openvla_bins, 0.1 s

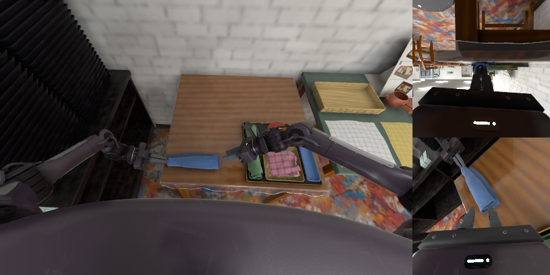R 88 75 681, -72 31 62, 41 -52 74, 30. L -193 104 751, 93 23 30, 9 -90 42, 4. Base. Head 3 60. Camera 1432, 0 -50 -87

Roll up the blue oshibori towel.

127 131 132 137 120 124 70 128 128 128 128 128 128 10 128 128 128 128 128
